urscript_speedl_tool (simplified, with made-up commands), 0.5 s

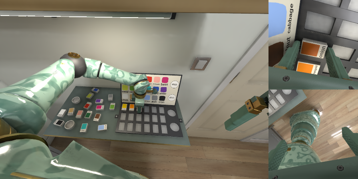R 274 220 77, 0 100 0, 91 0 -41, 110. L 32 539 365, 0 100 0, -7 0 -100, 52. Base. Head 24 46. Camera 566, 0 72 69, 100 0 0

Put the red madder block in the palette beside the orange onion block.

right: speedl(in_tool([0.000, 0.000, 0.000, 0.00, 0.00, 0.00]), a=5)
right: rq_move(0)
left: speedl(in_tool([-0.104, -0.001, -0.077, -0.01, -0.01, 0.63]), a=5)
left: rq_move(148)
set_base([0.000, 0.000, 0.000])
set_head([0.00, 0.00])
